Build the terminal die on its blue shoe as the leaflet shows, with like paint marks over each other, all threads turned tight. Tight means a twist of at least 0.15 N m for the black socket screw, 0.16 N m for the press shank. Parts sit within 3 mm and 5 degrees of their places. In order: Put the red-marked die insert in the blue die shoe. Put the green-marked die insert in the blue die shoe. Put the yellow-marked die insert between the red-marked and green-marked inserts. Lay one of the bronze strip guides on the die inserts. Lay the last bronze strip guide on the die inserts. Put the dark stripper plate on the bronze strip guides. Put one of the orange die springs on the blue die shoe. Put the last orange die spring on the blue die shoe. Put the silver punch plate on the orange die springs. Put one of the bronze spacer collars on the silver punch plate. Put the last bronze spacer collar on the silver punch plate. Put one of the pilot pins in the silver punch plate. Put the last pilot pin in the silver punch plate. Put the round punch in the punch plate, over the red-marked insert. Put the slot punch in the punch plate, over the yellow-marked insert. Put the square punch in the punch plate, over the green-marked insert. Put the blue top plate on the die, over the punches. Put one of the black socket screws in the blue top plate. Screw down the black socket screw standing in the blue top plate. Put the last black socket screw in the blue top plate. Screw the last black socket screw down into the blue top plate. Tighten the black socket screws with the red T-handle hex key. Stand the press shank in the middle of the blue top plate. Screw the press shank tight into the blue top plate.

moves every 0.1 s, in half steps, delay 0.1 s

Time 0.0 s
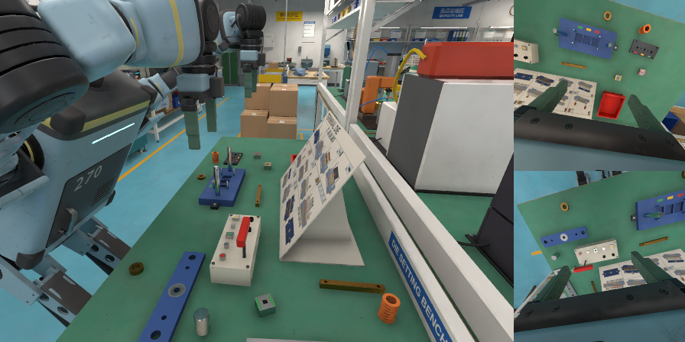C525 R470544383499600500512501599110e442504314 L492535473500600501511499599110e445507527

hold
R498494500e518524502 L500492500e518522500
R498478502e539552508 L498478500e532536497
R502466500e545558516 L500468502e520508496
R502464500e536546521 L502464502e504478496
R500474500e521526516 L500474500e500474498
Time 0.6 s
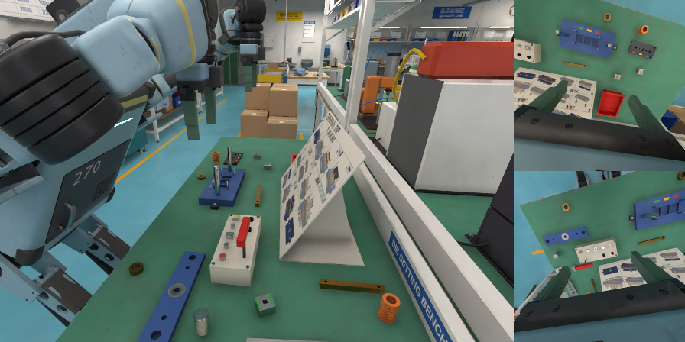C525 R470537383500600500512500599110e450514316 L492528473500600501511499599110e449508527

R500492500
hold
hold
L500498500
hold
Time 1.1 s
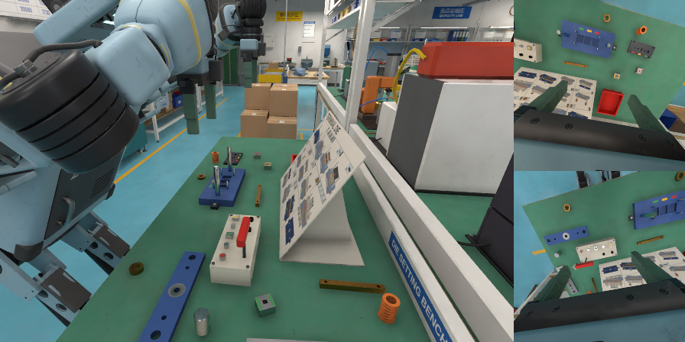C525 R470537383499600499512501599110e451515317 L492527473500600501512499599110e449507527

L500502500500498500460
L502506504498492500460
L501514512498482500460
L502528522498466500471
L503540528500452500500
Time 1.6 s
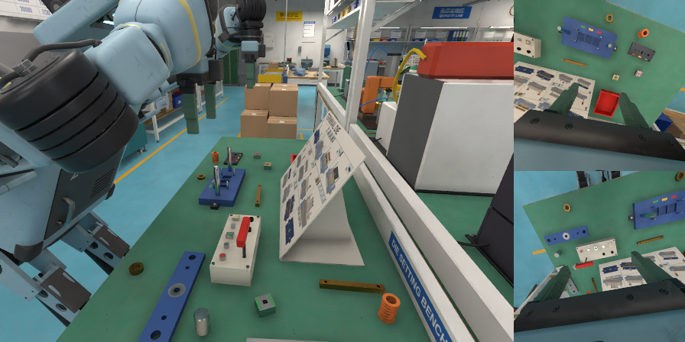C525 R470536383499600499512501599110e451515317 L493531476500600500497500600059e448509529

L503546534500440500500
L504550541500434500500
L504552541500434500500e473520532
L502554540500432502500
L502552540500432500500
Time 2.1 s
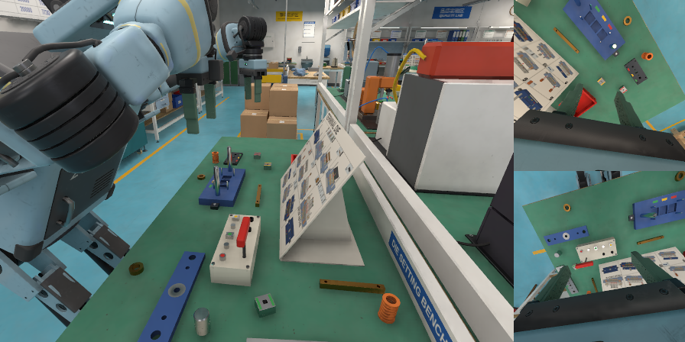C525 R470536383500600499512501599110e451515317 L493544486500600500441500581059e442516537

L504552541500432500500
L504552541500432500500
L504554541500434500500
L502552540500434500500e474520522
L502554542500432500500e474516520
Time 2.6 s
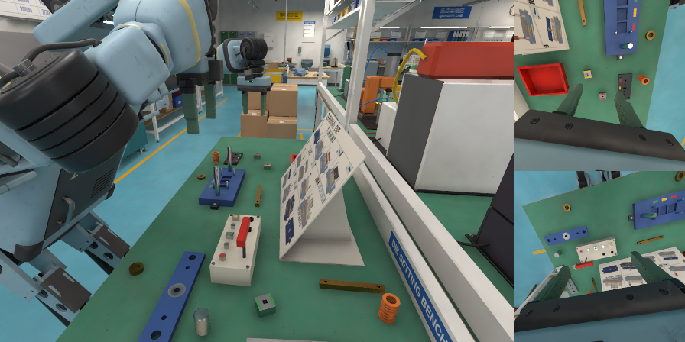C525 R470536383499600499512501599110e451515317 L494558496500600500407500536059e437522543

L504552541500432500500
L504552541500432500500
L504554541500432500500
L502554538500434500500
L502554540500432500500
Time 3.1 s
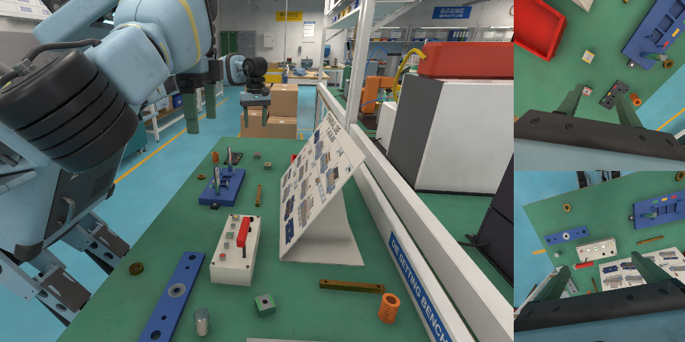C525 R470536383500600499512501599110e451515317 L495574508500600500406500467059e430528548

L502552540500432500500
L504552541500432500500
L504554541500432500500
L504554539500434500500
L502554538500434500500e487508509
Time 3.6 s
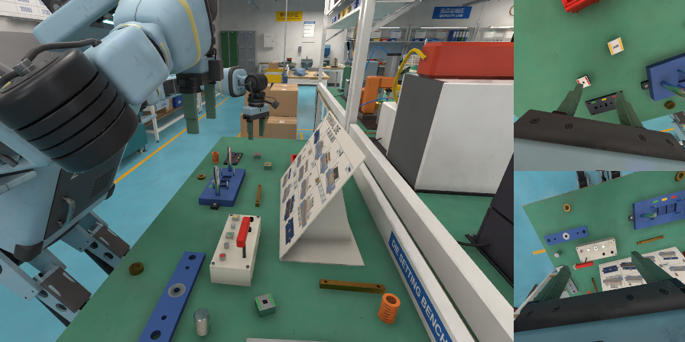C525 R470536383500600499512501599110e451515317 L496588519500600500444500417059e426533550

L503552536500436500500e489504505
L503546532500442498500
L502540526500454500500
L500534520500466500500
L501526512
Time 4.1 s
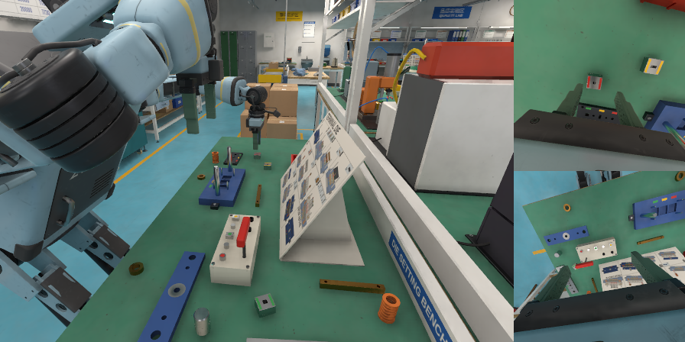C525 R470536383500600499512501599110e451515317 L497600527500600500489500401059e424535551

L501518508500496500500
hold
L500502500
hold
hold
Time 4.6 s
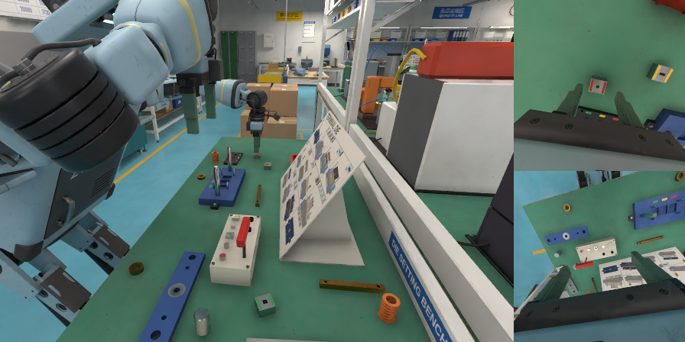C525 R470536383500600499512501599110e451515317 L497603528500600500491500400059e424535551

hold
L502510502
L502520504
L502528504502500498500
L502530502
L500522500500502500500
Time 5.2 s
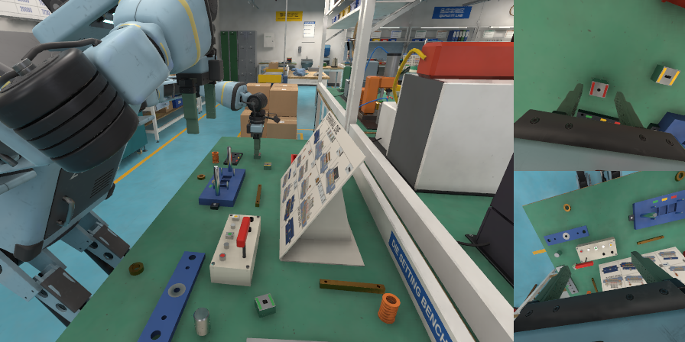C525 R470536383500600499512501599110e451515317 L497606528500600500491500400059e424536551

L500514500
hold
L500502500
L500500500500500500462
hold
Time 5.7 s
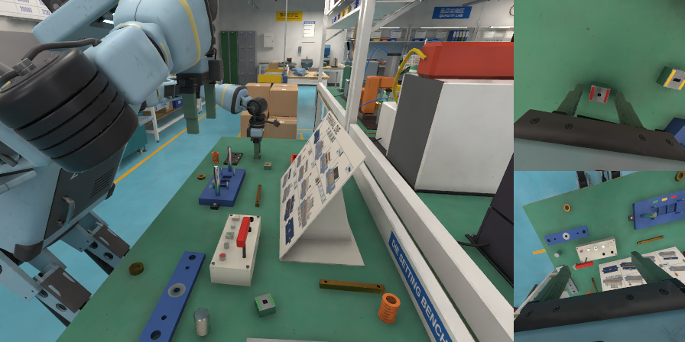C525 R470536383500600499512501599110e451515317 L497610528500600500490500400059e425537551

hold
hold
hold
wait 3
L500488498
L499476494498502500500
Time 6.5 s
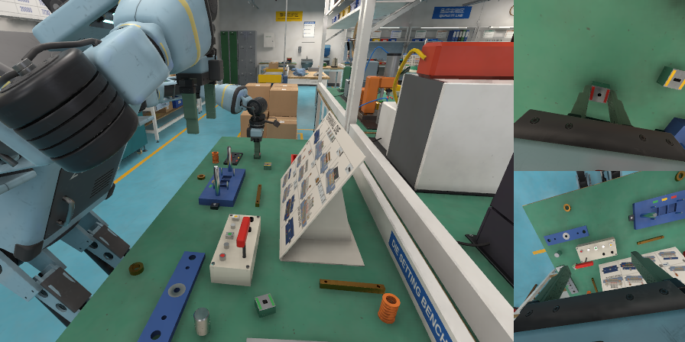C525 R470536383499600499512501599110e451515317 L497610528500600500490500400032e425537550

L496462478498516500500
L492456457500534500500
L490456431502550500500
L490460411500560500500e523484490
L489466401500566500500e532482485
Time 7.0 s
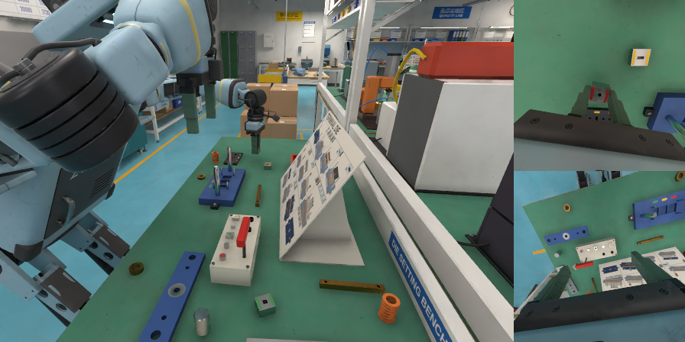C525 R470536383499600499512501599110e451515317 L495600517500600500462500407032e425535550

L487470398500566500500e536484481
L488472396500566500500e542486476
L488472396500564500500e547484472
L481474398500564500500e547484468
L475476401500564500500e545484466
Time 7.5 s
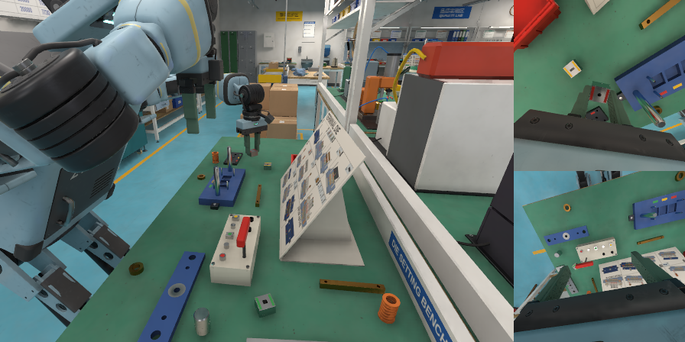C525 R470536383499600499512501599110e451515317 L491591486501600500412501452032e438530543

L465480404500564500500e541486468
L454486411500562500500e537490469
L442498432498558502500e520492482
L434510454498550502500
L440518476500530500500
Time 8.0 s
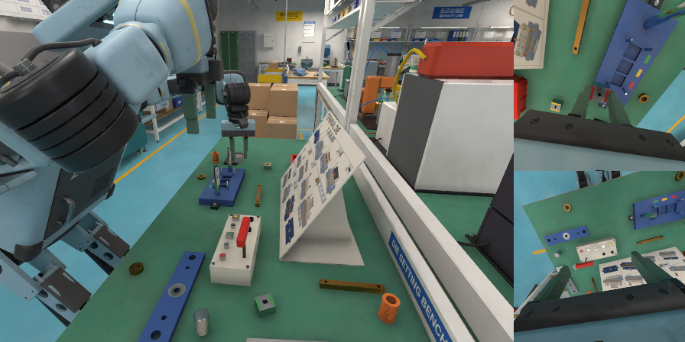C525 R470536383499600499512501599110e451515317 L478589466500600500400500506032e446527537

L453522492500512500500
L470520499
L484516500
L494508499
hold
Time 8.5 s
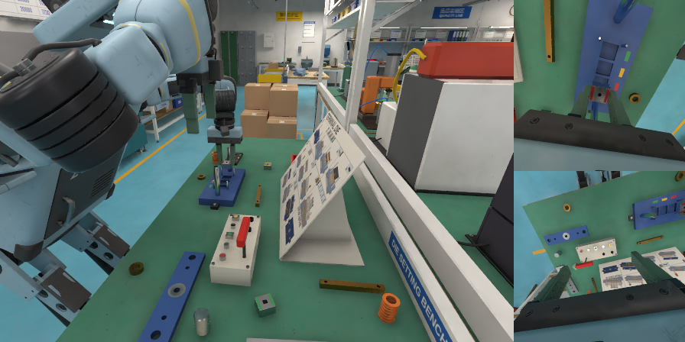C525 R470536383499600499512501599110e451515317 L470594465500600500401500511032e445529538

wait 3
L500502502
L500506502
L498508504500502500500
L498510504
L498510502
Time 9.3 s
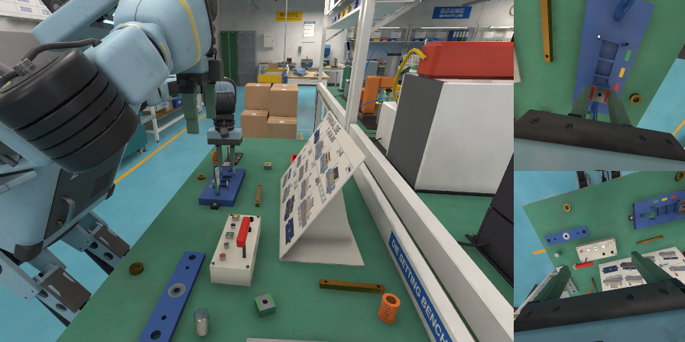C525 R470536383499600499512501599110e451515317 L470595466500600500401500512032e444530538

L500510502
L500510502
L500510500
L500510500
L500512500
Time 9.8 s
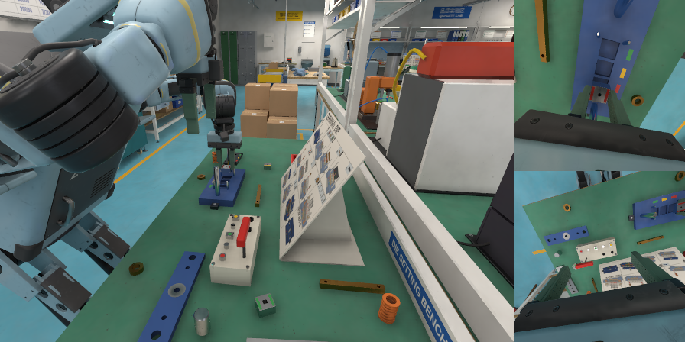C525 R470536383500600499512501599110e451515317 L470598466500600500401500512032e444532538

L500512502
L500510502
L500510500
L500510500
L500510500
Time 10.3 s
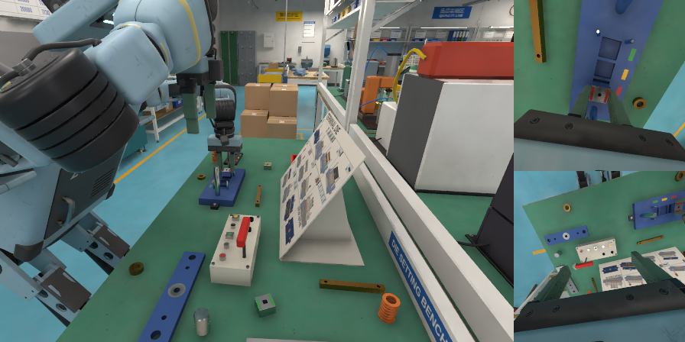C525 R470536383500600499512501599110e451515317 L470602466500600500401500512032e445533538

L500510500
L500510500
L500510500
L500512500
L500512500
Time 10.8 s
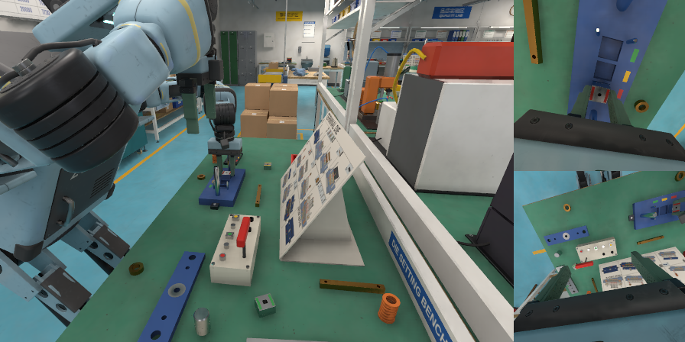C525 R470536383500600499512501599110e451515317 L470604466500600499401500512032e445534538

L500510500
L500506500
L500504500
hold
hold
L500500500
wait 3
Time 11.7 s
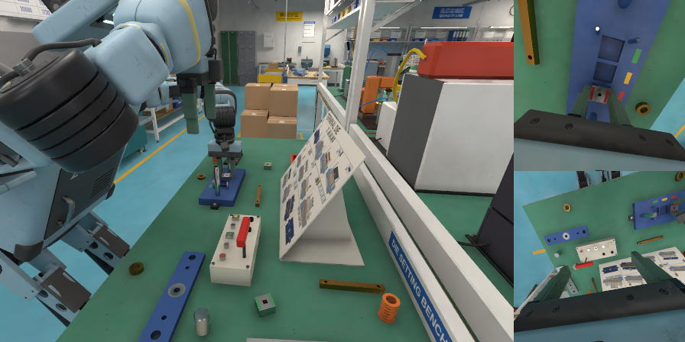C525 R470536383499600499512501599110e451515317 L470606466500600500401500512032e445535538

R497504492502504500468 L500500500500500500510
R492510479502510498500e485494470 L500498500500500500507
R488520459500518498500e467482445 L500490500
R481528442500526500500e452476429 L500476500
R476534429500534502500e439474420 L502458498502498500500
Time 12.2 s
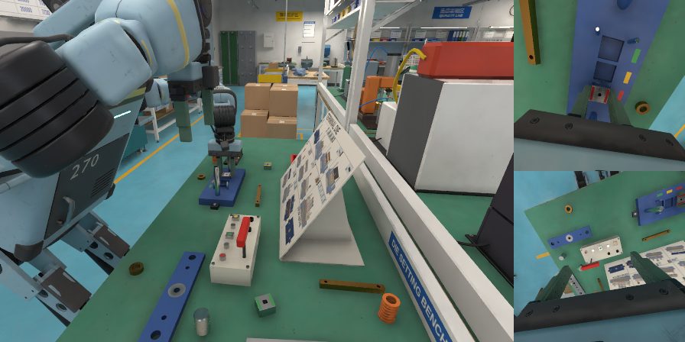C525 R468541375500600500525500597093e445512307 L470604466500600500401500512032e445534538

R473538421500538502500e429478417 L507444495502492500526
R471540419502538500500e431498421 L520442482500476500500
R471540419502538500500e435518426 L537444467500458500500
R473540419500538500500e438528434 L557446453500444500500
R474540417500540502500e434530438 L568446444500436500500
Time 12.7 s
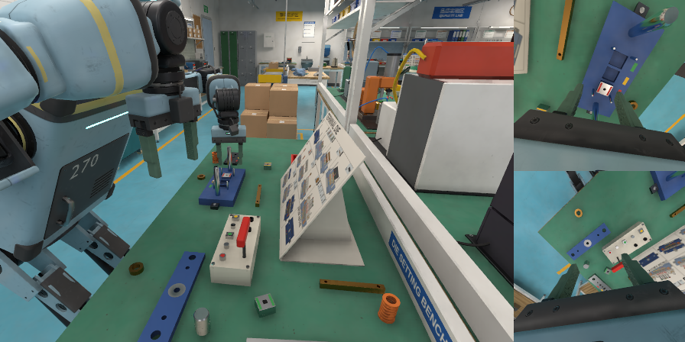C525 R461550356500600501554499584078e430512290 L475591461500600500401500489058e448529535

R474540417500538502500 L574452439500434500500
R473540419500538500500 L576460437498434500500
R473540419500538500500 L574474439498436500500
R473540419500538500500 L570484442500442500500
R473542419500538500500 L559498449500452500500e532490437
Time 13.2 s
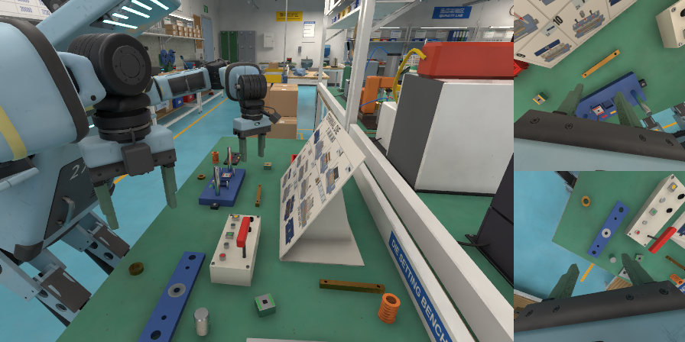C525 R453561334500600501581499559078e411521274 L495580445500600500425500434058e462523517

R473540419500538500500 L546508462500464500500
R473540419498540500500 L530512479500478498500
R471542419498540502500 L515514491
R473542421500538502500 L506508497
R475540421500538500500
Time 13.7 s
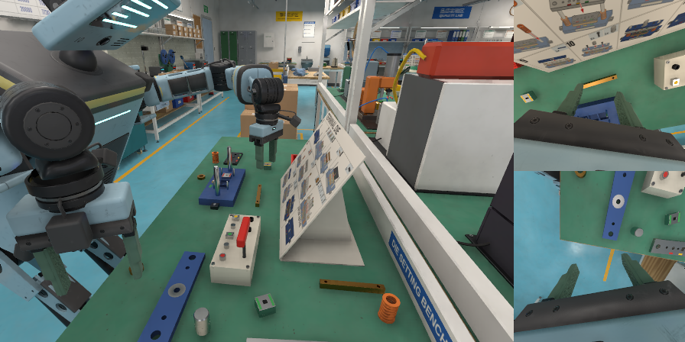C525 R446573312500600500597500526078e388531266 L504582437500600501442500418058e467522505

R473542419500538500500
R473542421500538500500
R475542425500536500500e437520504
R476540431498532500500e447518505
R481534442498526500500e459514506 Le502502500
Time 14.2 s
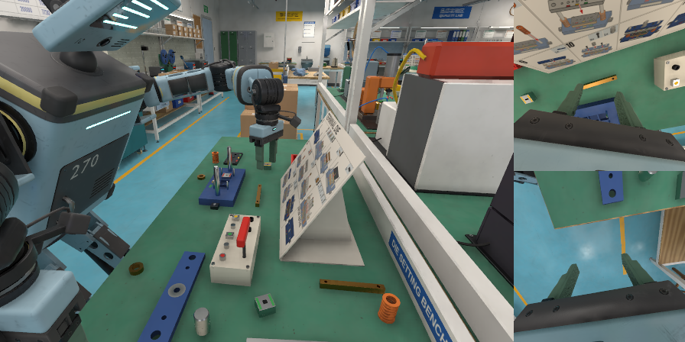C525 R438585289500600501599500489078e365538266 L504583437500600500442501419058e468523505

R486526457500518500500
R492522473
R495518486
hold
R498502498
